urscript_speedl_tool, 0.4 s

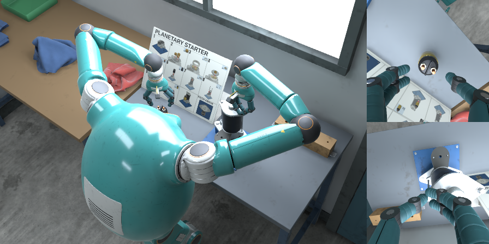R 130 1228 1038, 1 100 0, -72 0 69, 0, tips 0 -8 145, 12 4 145, -12 9 146. L -202 1344 1204, 0 100 1, -100 0 -3, 62, tips 0 40 146, 12 -39 147, -12 -39 147. Base. Camera 1465, -6 78 63, 100 8 0

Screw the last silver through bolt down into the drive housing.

speedl(in_tool([-0.004, 0.011, 0.000, 0.00, 0.00, 2.22]), a=5) # right
rq_move(254) # right
set_thumb([0.000, 0.000, 0.000]) # right
set_index([0.000, 0.000, 0.000]) # right
set_middle([0.000, 0.000, 0.000]) # right
speedl(in_tool([0.000, 0.000, 0.000, 0.00, 0.00, 0.00]), a=5) # left
rq_move(129) # left
set_thumb([0.000, 0.000, 0.000]) # left
set_index([0.000, 0.000, 0.000]) # left
set_middle([0.000, 0.000, 0.000]) # left
set_base([0.000, 0.000, 0.000])
